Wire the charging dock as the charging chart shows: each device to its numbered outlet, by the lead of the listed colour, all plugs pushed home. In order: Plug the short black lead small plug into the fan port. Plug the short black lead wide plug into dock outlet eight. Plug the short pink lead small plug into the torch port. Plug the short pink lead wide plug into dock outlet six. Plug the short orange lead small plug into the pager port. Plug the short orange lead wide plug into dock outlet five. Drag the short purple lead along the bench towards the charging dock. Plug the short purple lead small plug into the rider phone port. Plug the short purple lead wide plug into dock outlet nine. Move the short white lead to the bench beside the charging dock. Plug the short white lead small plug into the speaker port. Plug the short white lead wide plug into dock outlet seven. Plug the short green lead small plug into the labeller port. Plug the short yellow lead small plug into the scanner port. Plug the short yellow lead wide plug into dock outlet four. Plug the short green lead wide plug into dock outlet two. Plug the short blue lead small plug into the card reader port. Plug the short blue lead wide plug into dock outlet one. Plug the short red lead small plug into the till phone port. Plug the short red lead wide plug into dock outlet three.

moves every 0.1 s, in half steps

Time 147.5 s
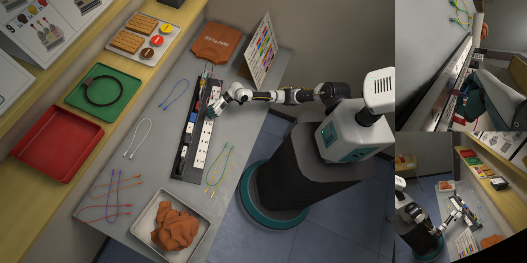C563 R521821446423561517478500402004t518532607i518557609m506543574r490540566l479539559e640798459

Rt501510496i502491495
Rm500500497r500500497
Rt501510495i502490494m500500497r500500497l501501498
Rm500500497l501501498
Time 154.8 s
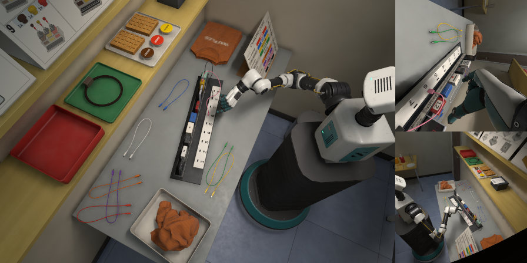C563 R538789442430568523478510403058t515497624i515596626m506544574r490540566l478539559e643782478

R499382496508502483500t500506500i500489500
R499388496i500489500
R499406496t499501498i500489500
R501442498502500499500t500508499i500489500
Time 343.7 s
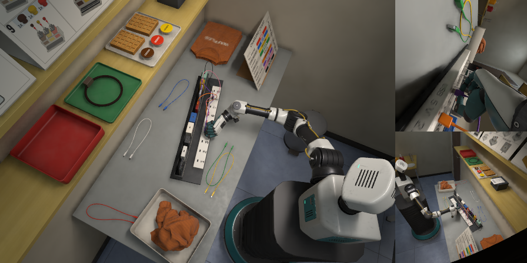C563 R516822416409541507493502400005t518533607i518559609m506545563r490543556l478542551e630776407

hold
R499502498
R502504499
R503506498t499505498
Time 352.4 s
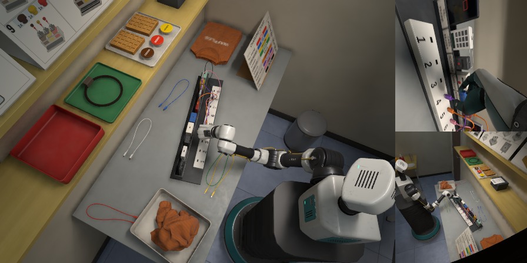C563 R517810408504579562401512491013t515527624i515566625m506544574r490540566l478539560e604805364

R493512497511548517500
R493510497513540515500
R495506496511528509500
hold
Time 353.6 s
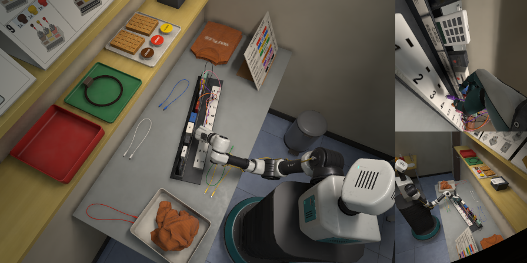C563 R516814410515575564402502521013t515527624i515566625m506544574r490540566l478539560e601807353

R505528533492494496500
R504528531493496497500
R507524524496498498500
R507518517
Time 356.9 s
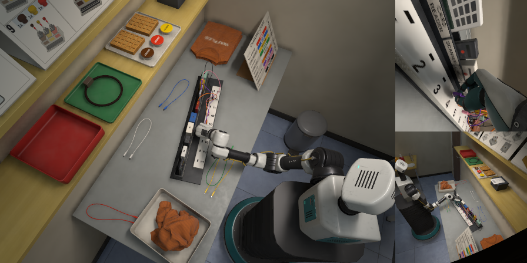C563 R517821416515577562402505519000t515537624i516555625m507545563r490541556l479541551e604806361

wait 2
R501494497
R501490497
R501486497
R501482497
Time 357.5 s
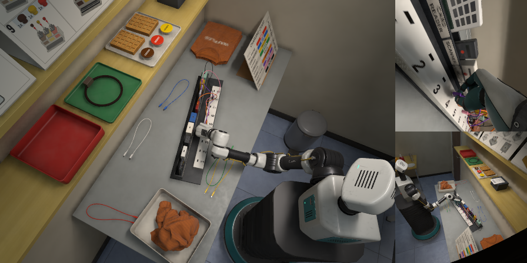C563 R517821416516577561402505519000t516537624i516555625m507545563r490542556l478541551e604806361

R501476497
R501474497
R502476499
R502476499
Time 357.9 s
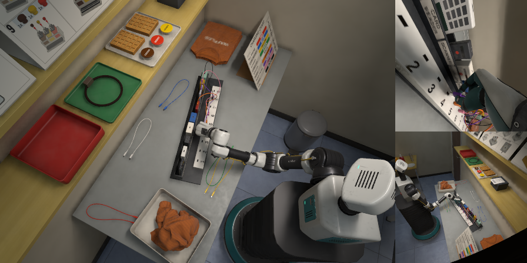C563 R516817416515577562402505519000t515537624i516555625m507545563r490542556l478541551e603805362

R502482499
hold
hold
hold
hold
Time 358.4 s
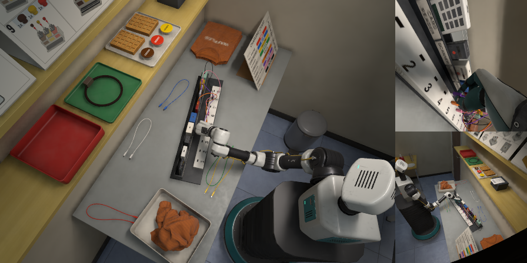C563 R516815416515577562402505519000t515537624i516555625m507545563r490542556l478541551e602805362

R526472499501510497500
R551448507500520493500
R571434522500528490500t501513496i502487495r499501500l500501500
R576442540503530486500
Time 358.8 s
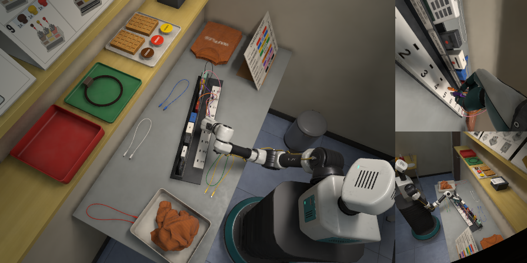C563 R527806419527576559406509532000t515537624i516555625m507545563r490543556l478542551e603804366

R575452560506530484500
R569464576509528482500
R565472584509526482500
R562474588509524482500
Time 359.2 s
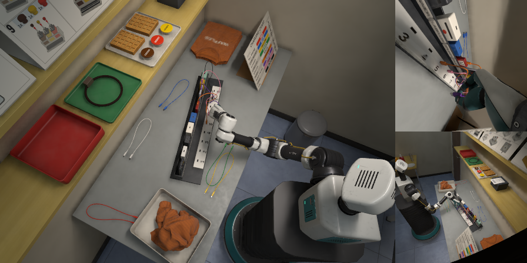C563 R541800435547569556415518549000t514537624i516555625m507545563r489543556l478542551e606799378

R556478593508522483500
R549484597507516486500
R537492601503510491500
R528496605501504494500
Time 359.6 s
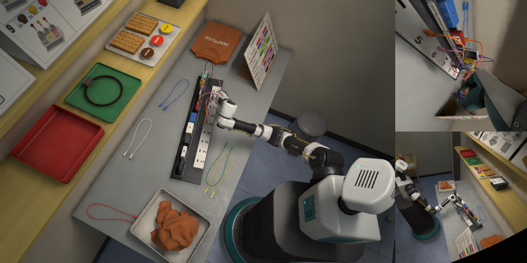C563 R550798455558562552422524558000t514537624i516555625m507545563r489543556l478542551e610790391

R523500608496500498500
R519502610494496502500
R514504609490488507500
R503508604488480511500
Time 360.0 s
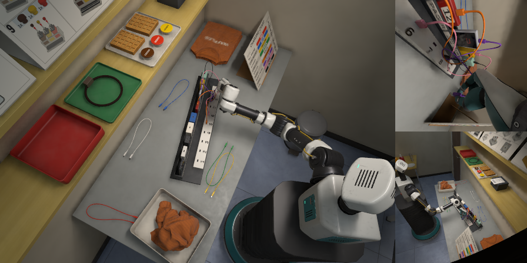C563 R553799477555566551420526554000t514537624i516555625m507545563r489543556l478542551e613780401

R476520586483468521500
R447532565480460531500
R429540538481458540500
R429540520487464541500
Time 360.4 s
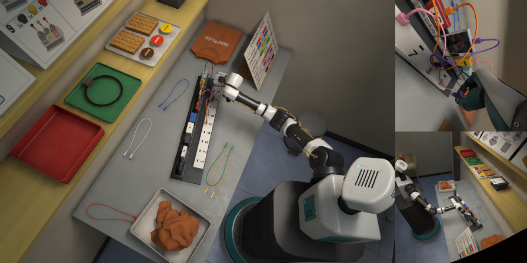C563 R542807489528581552405514530000t514537624i516555625m507545563r489543556l478542551e611773406

R439536510492472537500
R453530505497480531500
R474516501499488520500
hold
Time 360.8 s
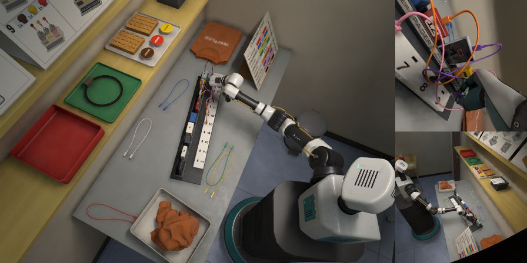C563 R534813491507585551402498518000t514537624i516555625m507545563r489543556l478542551e609773405

hold
R501496494
hold
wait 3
R503496493
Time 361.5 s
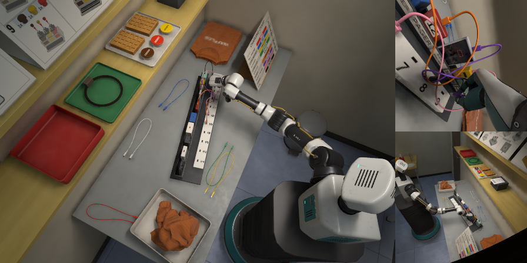C563 R534813491507585551402497518000t514537624i516555625m507545563r489543556l478542551e609773405

hold
hold
hold
R502510496498508504500t503516494i503484494
R501524494497514507500t503522491i504479490
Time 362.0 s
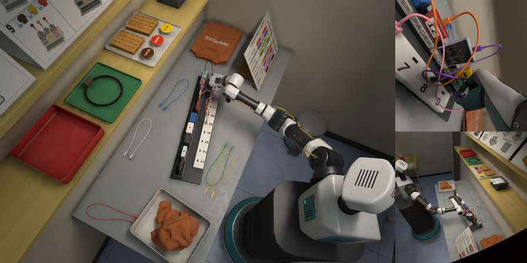C563 R534813491507586551402497519000t514537624i516555625m507545563r489543556l478542551e610774405

R500530493498516508500t503523491i504478490
R501522494499512506500
Rt504523491
R502500496
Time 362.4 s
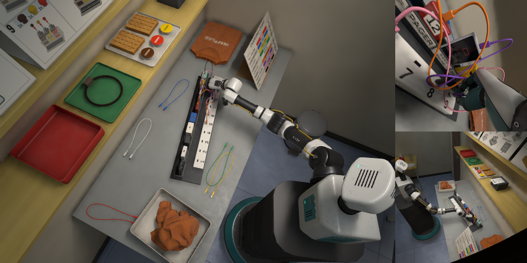C563 R534819490508587549404493528000t513538624i517554625m507545563r489543556l478542551e608776403

R502496496501500502500
R502496496
hold
hold
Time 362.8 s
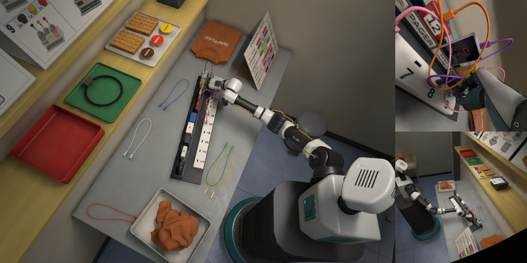C563 R533819490507587549404493528000t513538624i517554626m507545563r489543556l478542551e609777403

hold
hold
R503494498
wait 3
R502496496503508505500
R502496496504516509500
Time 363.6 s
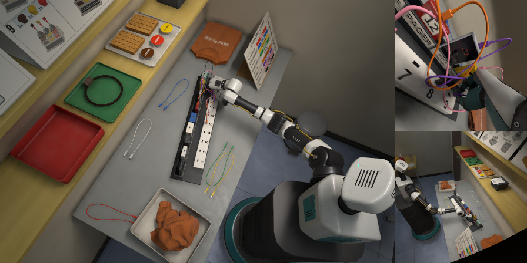C563 R534819490507586550405490531000t513538624i517554626m507545563r489543556l478542551e609777403

R501496494505520511500
R502496496505516511500
R501496494505510507500
hold
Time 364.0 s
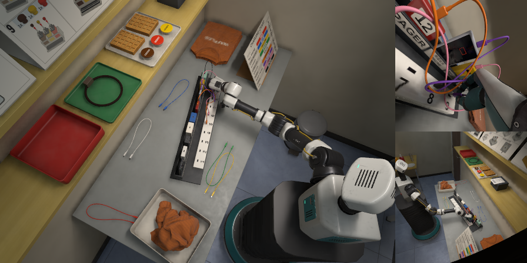C563 R534819490507585551409484539000t513538624i517554626m507545563r489543556l478542551e611780401

hold
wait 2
R503500498
R503502498
R503504498
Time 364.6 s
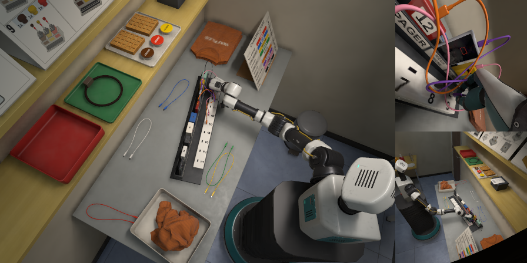C563 R534820490507585552409484539000t513538624i517554626m507545563r489543556l478542551e611780401

R501502497
R502500499503500501500
R503498501507500500500
R503500498515500497500
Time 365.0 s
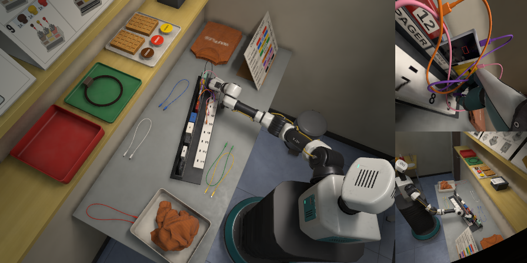C563 R534821490507584553409483539000t513538624i517555626m507545563r489543556l478542551e610780401

R503502493523500494500
R501506487527500494500
R501508487526500492500
R500508490517500496500
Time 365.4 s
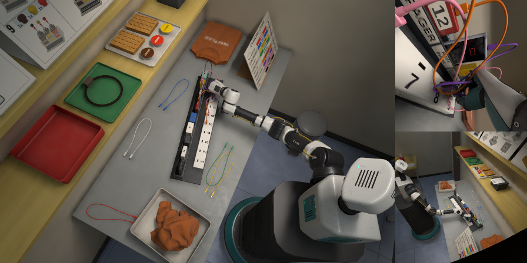C563 R534821489510574566409481536000t513538624i517555626m507545563r489543556l478542551e611784398

hold
hold
hold
R505502497505500497500t505520492i503479491
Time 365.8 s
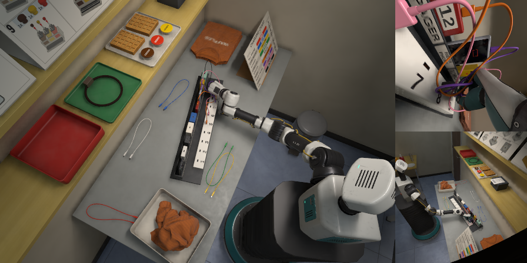C563 R533821489510572568409480535000t513539624i517555626m507545563r489543556l478542551e611785397

R504504495512502497500t504518493i502481492
R504508492521504498500i503482492
R504514488526506502500t504516494i501482492
R504516488523504501500t503514495i493485493
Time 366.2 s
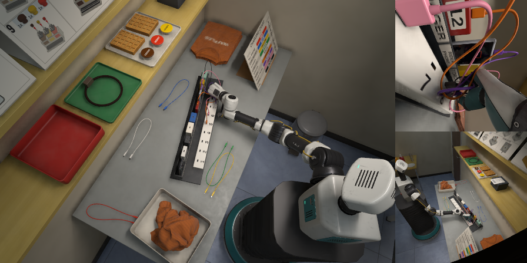C563 R533822489512563576409476535000t513541623i527554626m507545563r489543556l478542551e612788395

R506516491514502503500i492486494
R508506502492502506500t506512496i498484493
R511500512472500509500
R509500513465500509500
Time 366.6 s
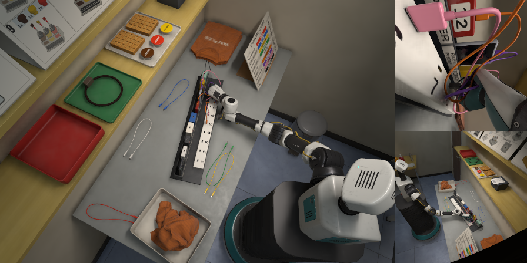C563 R533823488510566575411473536000t508541623i517555626m507545563r489543556l478542551e612788395

R510502510473500506500i502484494
R509506503491502501500
R508510497515504497500
R504514492524504496500
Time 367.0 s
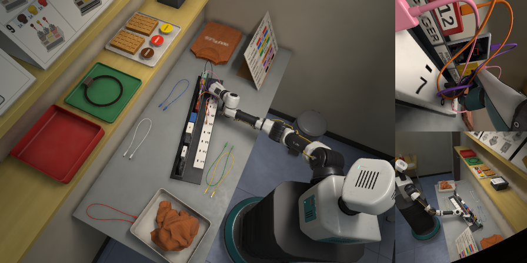C563 R534823489508571570412473538000t509541623i518555626m507545563r489543556l478542551e612787396

R505514494
R508510497503502501500
hold
hold
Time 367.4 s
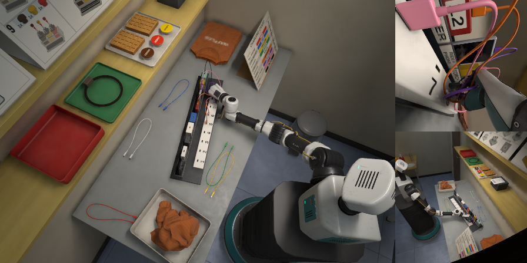C563 R534824488509567574412470538000t509541623i518556626m507545563r489543556l478542551e612788394

hold
R506502498
R506500498
R507496500
